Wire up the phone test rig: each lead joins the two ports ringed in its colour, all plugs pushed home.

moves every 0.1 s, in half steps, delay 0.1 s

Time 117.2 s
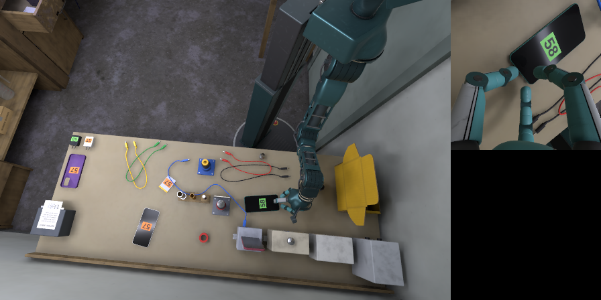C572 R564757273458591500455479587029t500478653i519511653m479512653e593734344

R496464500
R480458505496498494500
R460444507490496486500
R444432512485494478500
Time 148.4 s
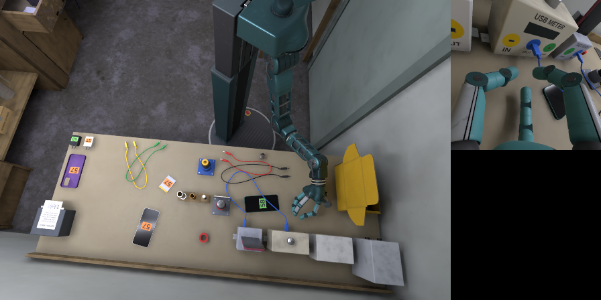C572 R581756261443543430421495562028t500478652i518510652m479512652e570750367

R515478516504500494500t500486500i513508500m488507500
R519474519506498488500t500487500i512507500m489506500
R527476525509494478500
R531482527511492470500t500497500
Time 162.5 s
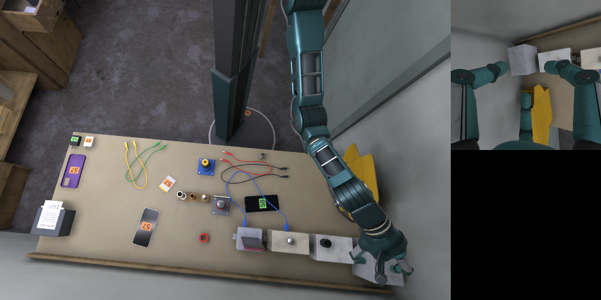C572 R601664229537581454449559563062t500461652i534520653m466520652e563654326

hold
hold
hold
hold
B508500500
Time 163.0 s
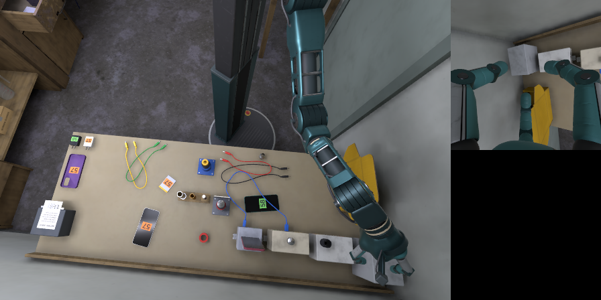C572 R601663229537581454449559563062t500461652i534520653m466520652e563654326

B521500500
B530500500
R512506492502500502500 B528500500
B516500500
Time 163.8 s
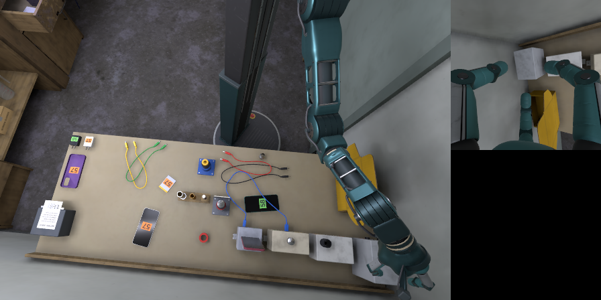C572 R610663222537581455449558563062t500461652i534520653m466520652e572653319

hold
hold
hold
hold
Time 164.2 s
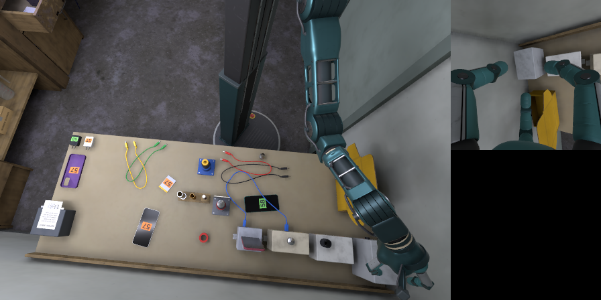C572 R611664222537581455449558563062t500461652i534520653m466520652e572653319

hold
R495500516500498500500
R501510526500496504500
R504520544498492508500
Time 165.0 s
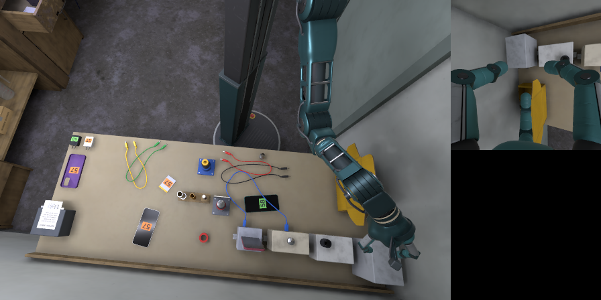C572 R610669239534583456438555556062t500461652i534520653m466520652e571665328

R495534600495474518500
R497534598495472520500
R497534598495472522500
R495534596495470522500
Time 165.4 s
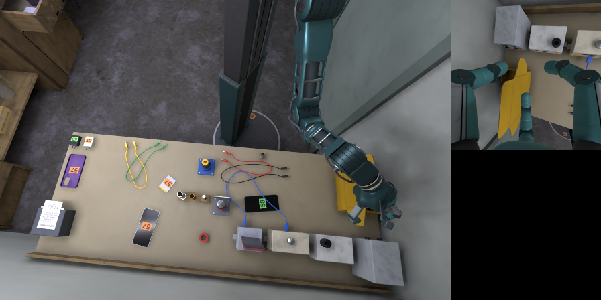C572 R608676261531585458422548540062t500461652i534520653m466520652e569677341

R495532596497470522500
R497532592497470524500
R499532588495470524500
R503532584495470522500
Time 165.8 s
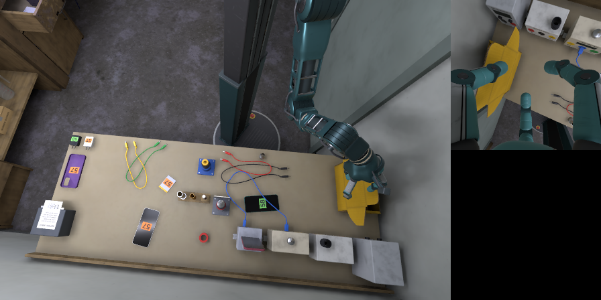C572 R607683281525588460408535519062t500461652i534520653m466520652e569684352

R505532582495470522500
R507534580495470522500
R507534580495470522500
R509534578495470522500
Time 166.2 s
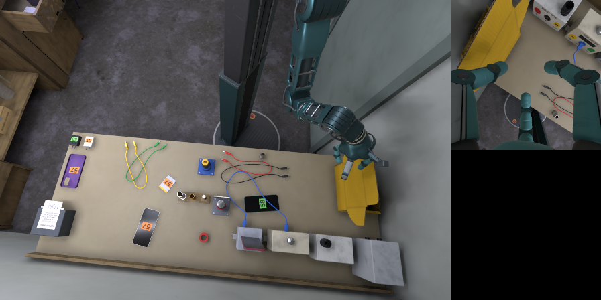C572 R608690299519590460402519497062t500461652i534520653m466520652e569689364

R513536576495472522500
R517536573495472522500
R518538571495472522500
R520540569495470522500
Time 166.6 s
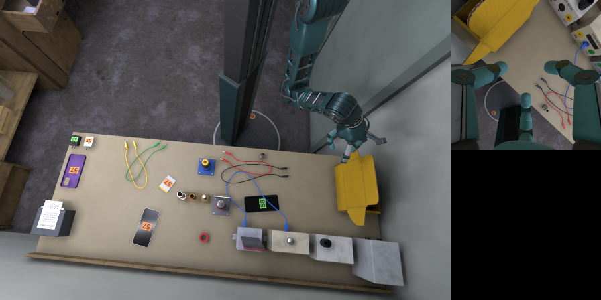C572 R610698315512590459403502475062t500461652i534520653m466520652e568692376

R522540569495470522500
R524540569495472522500
R528542569495472522500
R534542565495470520500
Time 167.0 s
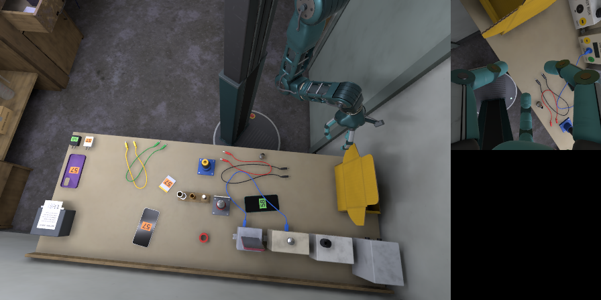C572 R615707330506590456412484455062t500461652i534520653m466520652e566694387

R540544563495470520500
R550544556495472522500
R560544548495472522500
R571540534495470520500
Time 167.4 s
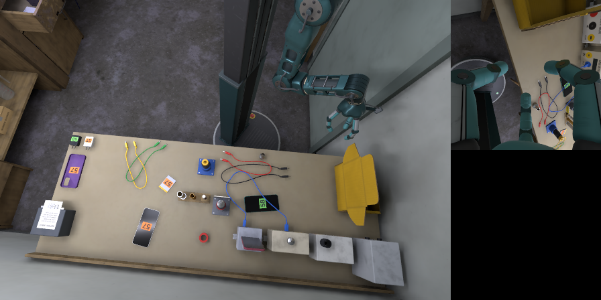C572 R624716343501588453427468439062t500461652i534520653m466520652e563694391

R581536523495470520500
R588534509495472520500
R594532497495472520500
R593532479495470520500
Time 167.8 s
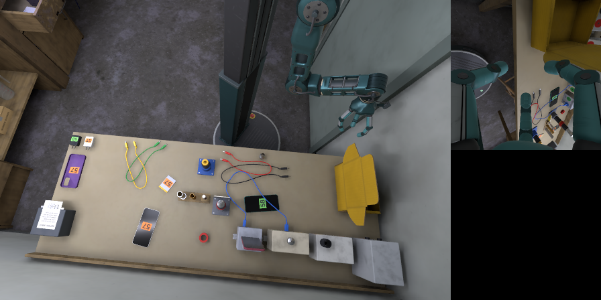C572 R642724347497585448448454428062t500461652i534520653m466520652e575693387

R585534461495470520500
R560534436497472520500
R531530415497476518500
R507526404497478516500
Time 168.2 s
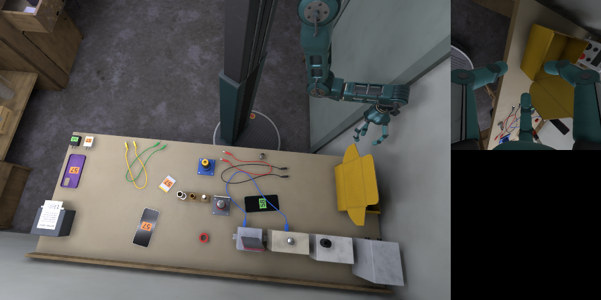C572 R657731336495583444472445421062t500461652i534520653m466520652e593687380

R491520404496478514500
R485516416496482512500
R488512434496488508500
R492508454498492506500
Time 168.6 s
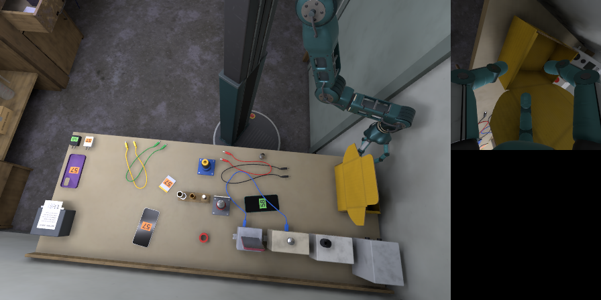C572 R656736317495580441489441420062t500461652i534520653m466520652e600682371

R495506470498496504500
R495502484498498502500
hold
hold
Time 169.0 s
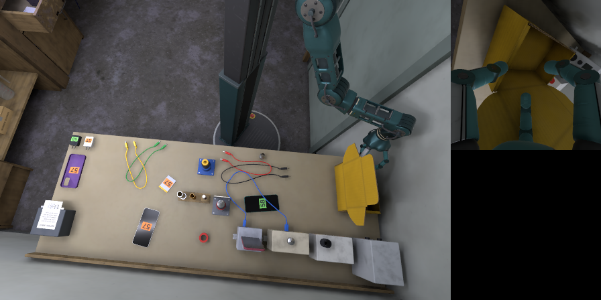C572 R655737311495580440493439421062t500461652i534520653m466520652e601681367

hold
R500506500504500500500
R500512500508500500500
R500518500512500498500
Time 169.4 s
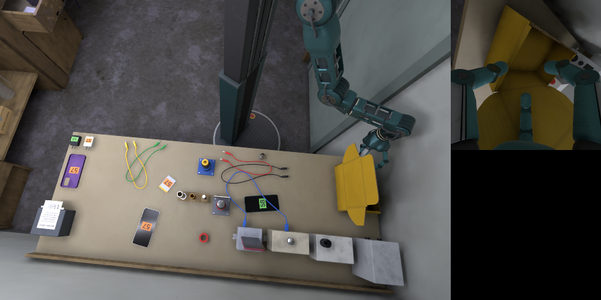C572 R655737311495581441493441420062t500461652i534520653m466520652e601681367

R498524500516500497500
R496528500516500497500
R498528500512500498500
R498530500506500500500
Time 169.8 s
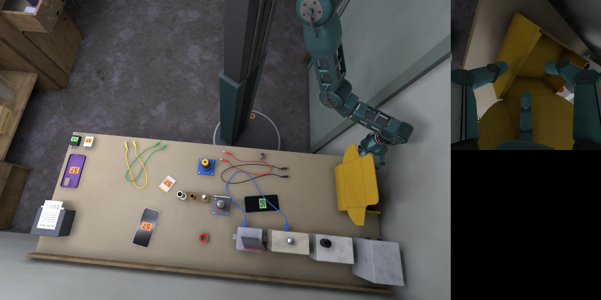C572 R655743312496586450492450414062t500461652i534520653m466520652e602679364

R500532502
R500530502
R502522500
R500512500
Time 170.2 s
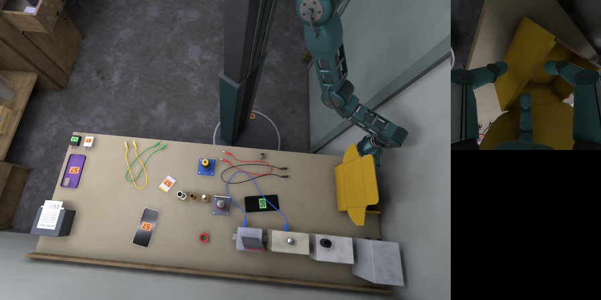C572 R655750312496587451493451413062t500461652i534520653m466520652e603678363

R500504500
hold
hold
Rt500503500i497498500m502499500
Rt500505500i495497500m504498500
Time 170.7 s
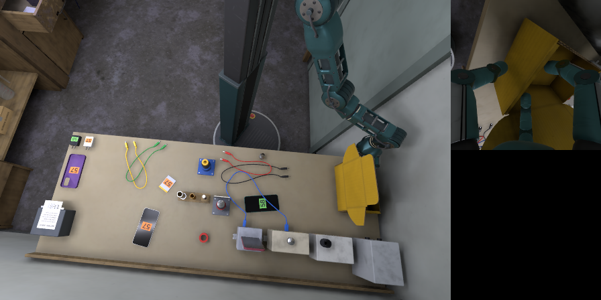C572 R655750312496587451493451413062t500461652i534520653m466520652e603678362

Rt500505500i495497500m504498500
Rt500505500i495497500m504498500
Rt500505500i495497500m504498500
Rt500505500i495497500m504498500
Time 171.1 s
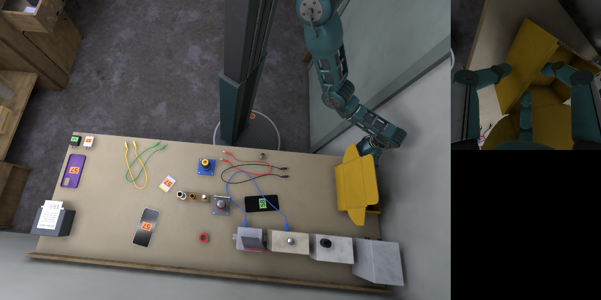C572 R655750312496587451493451413049t500468652i528516653m470517652e603678362

Rt500505500i495497500m504498500
Rt500505500i495497500m504498500
Rt500505500i495497500m504498500
Rt500505500i495497500m504498500
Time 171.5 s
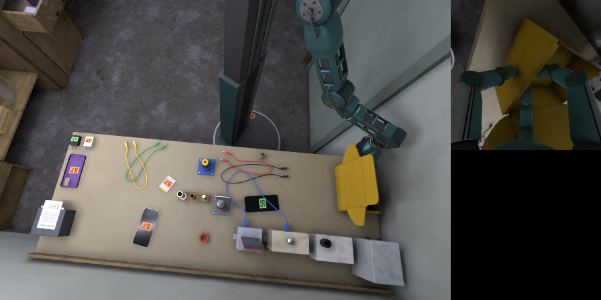C572 R655750312496587451493451413037t500474652i522513653m475514652e603678362

Rt500505500i495497500m504498500
Rt500505500i495497499m504498500
Rt500505500i495497499m504498500
Rt500505500i495497500m504498500
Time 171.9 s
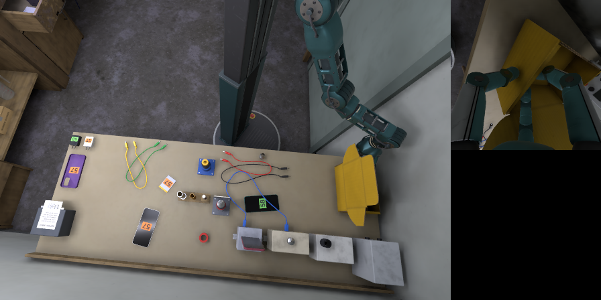C572 R655750312496587451493451413025t500480653i516509653m479512652e603678362

Rt500500499m504498500
Rt500499500i495497500m504498500
Ri494496499m504497500
Ri493496499m504497500
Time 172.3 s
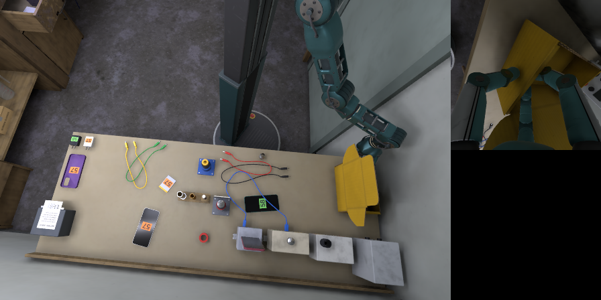C572 R655750312496587451493451413020t500480653i513508654m484509653e603678362

Ri493496499m505497500
Ri493496499m505497500
Ri493496498m505497499
Rt500501499m506497499
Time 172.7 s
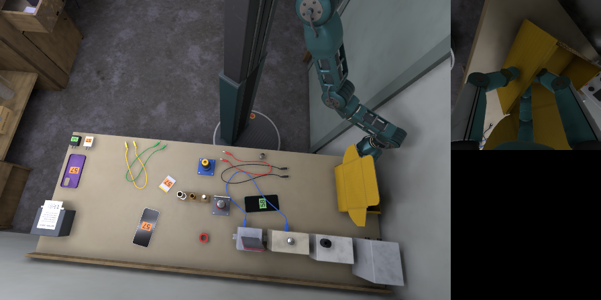C572 R655750312496587451493451413014t500479653i509505655m488507653e603678362

Rm506497499
Rm506497499
hold
Rt500505498i492496495m506497496
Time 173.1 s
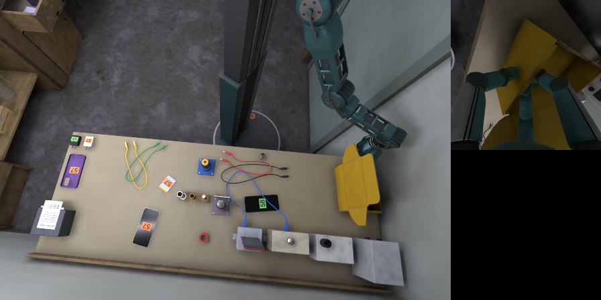C572 R655750312496587451493451413010t500478653i507504654m491505654e603678362

Rt500507497i490494494m508495494
hold
R500498500m507496496
R500492500
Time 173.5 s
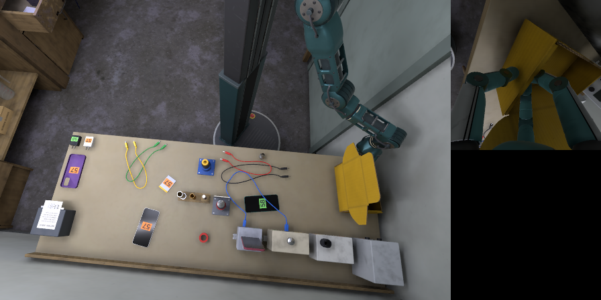C572 R655751312496587452493451413008t500479652i506504653m492504652e603678362

R500486500
R500478498
R500474500
R500474500
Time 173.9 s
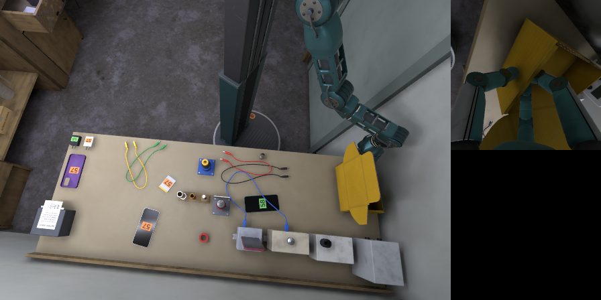C572 R655747312496587452493451413008t500479652i506503653m492504652e603678363

R500478500
R500486500
hold
hold
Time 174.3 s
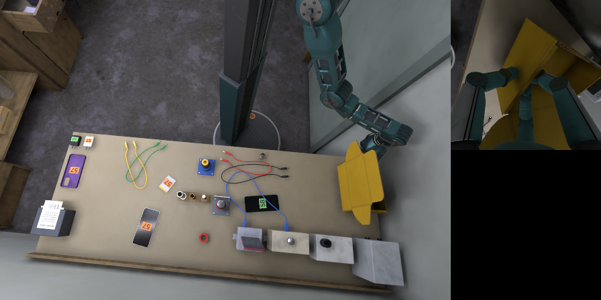C572 R655743312496587452492451413008t500479652i506503653m492504652e602678363

hold
R500490500496500500500
R500478500490500500500
R496460498482500503500
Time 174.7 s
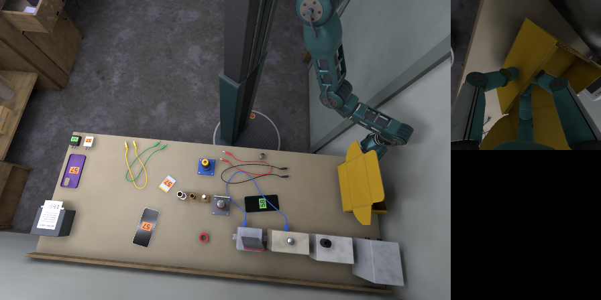C572 R655742312496586450493450414008t500479652i506503653m492504652e602679363

R488444492476502505500
R473438479474508505500
R461438463476514505500
R452442454478518505500
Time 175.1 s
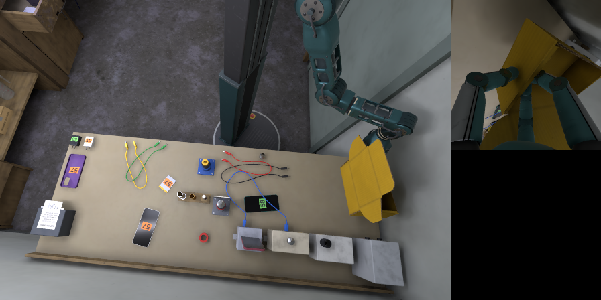C572 R651730308492577437491436424008t500479652i506503653m492504652e599682367

R450446452480518505500
R450452456480516505500
R457456461482514505500
R469468471486512504500
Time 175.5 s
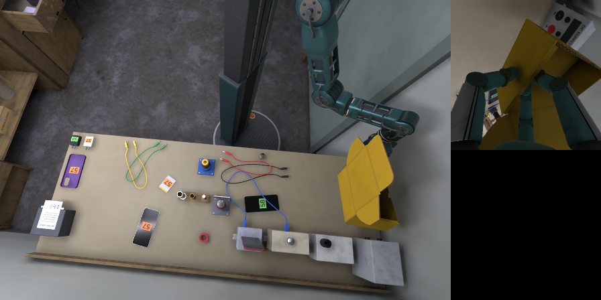C572 R640719298482567428484426435008t500479652i506503653m492504652e597683366

R479480481490508502500
R490490490
hold
hold
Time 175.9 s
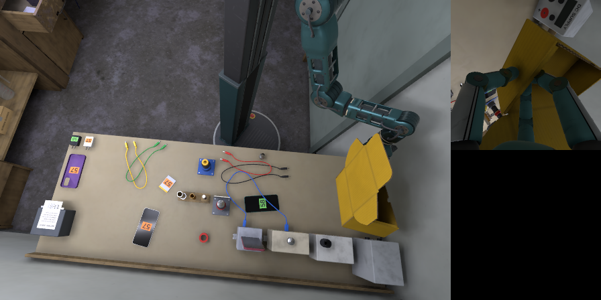C572 R636715294478563425482422440008t500479652i506503653m493504652e596683366

hold
B498500502
B491500509
B481500520
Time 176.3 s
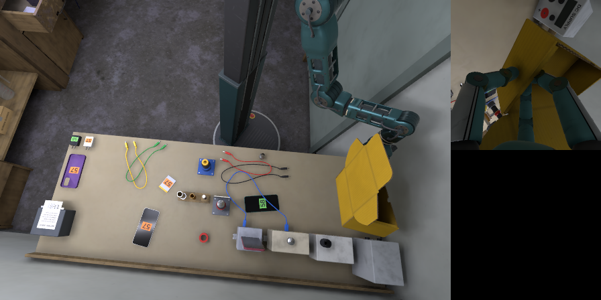C572 R636715295478563425483422440008t500479652i506503653m493504652e596683366

R498496506 B471499530
B462499540
B454498547
B446497554
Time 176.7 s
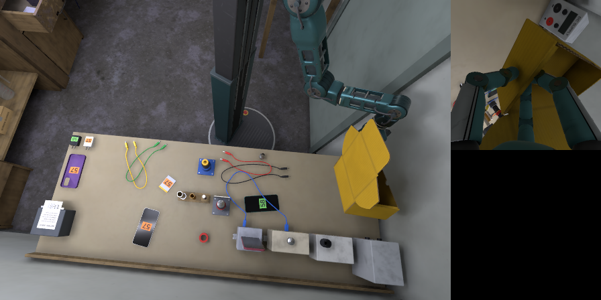C572 R636715312485563424488422438008t500479652i506503653m493504652e589683377

B441497560
R498500500 B436496564
B433496568
R498498502 B431495570
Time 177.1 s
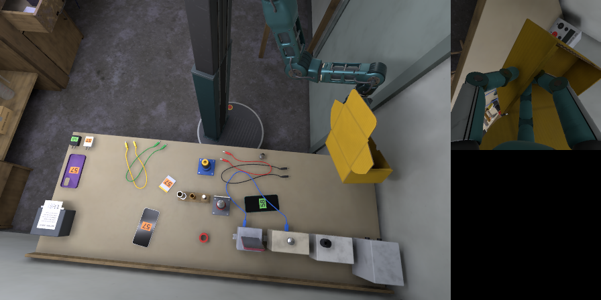C572 R629715344500563422500422437008t500479652i506503653m493504652e572683398

B431495570
B432495568
B435496564
B440496560
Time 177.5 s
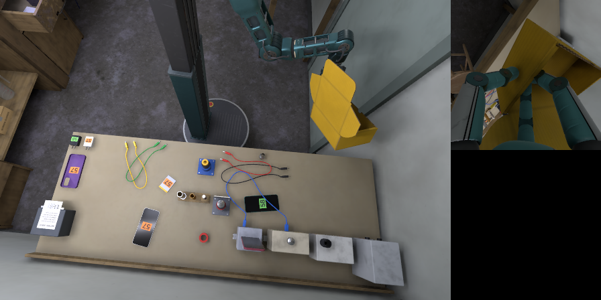C572 R614715379516563424513422439008t500479652i506503653m493504652e548683420

B445497555
B452497547
B459498540
R504502498 B468498531
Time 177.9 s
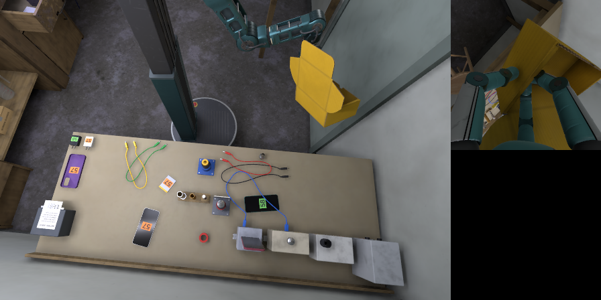C572 R598714402528563427523422442008t500479652i506503653m493504652e525683432

R504502496 B478499521
B488499511
R506504496 B494499504
B491499502
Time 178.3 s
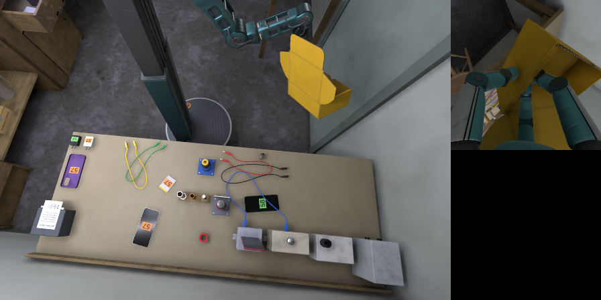C572 R590714409532563429526422443008t500479652i506503653m493504652e514683436

B481499501
B468499500
B457500497
B449500496
